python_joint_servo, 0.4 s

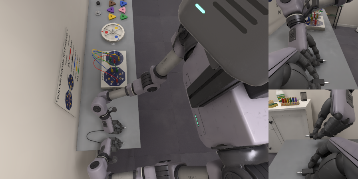R joints 14 -3 53 -144 90 116, 338 -27 812, -62 6 -78, 28 95 -15, 4, tips 16 33 125, 22 61 125, 5 44 74, -11 40 66, -27 37 59. L joints 16 0 59 -143 98 117, 355 66 846, -62 -3 -79, -24 96 15, 0, tips 15 -36 124, 21 -58 125, 5 -45 64, -12 -42 57, -28 -40 52. Torso joints 585. Base. Camera 327 120 1812, -10 -37 -92, -99 14 6
right.servo_j([0.248, -0.056, 0.928, -2.520, 1.578, 2.022])
right.gripper.move(0.004)
right.move_thumb(0.016, 0.033, 0.125)
right.move_index(0.022, 0.061, 0.125)
right.move_middle(0.005, 0.044, 0.074)
right.move_ring(-0.011, 0.040, 0.066)
right.move_little(-0.027, 0.037, 0.059)
left.servo_j([0.273, 0.004, 1.022, -2.488, 1.710, 2.036])
left.gripper.move(0.000)
left.move_thumb(0.015, -0.036, 0.124)
left.move_index(0.021, -0.058, 0.125)
left.move_middle(0.005, -0.045, 0.064)
left.move_ring(-0.012, -0.042, 0.057)
left.move_little(-0.028, -0.040, 0.052)
torso.move(0.585)
base.move(0.000, 0.000, 0.000)

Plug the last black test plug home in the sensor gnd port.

right.servo_j([0.245, -0.056, 0.934, -2.522, 1.580, 2.023])
right.gripper.move(0.001)
right.move_thumb(0.015, 0.041, 0.124)
right.move_index(0.022, 0.055, 0.125)
right.move_little(-0.027, 0.038, 0.059)
left.servo_j([0.266, 0.005, 1.056, -2.484, 1.732, 2.054])
left.move_thumb(0.017, -0.043, 0.122)
left.move_index(0.021, -0.051, 0.123)
left.move_little(-0.027, -0.040, 0.052)
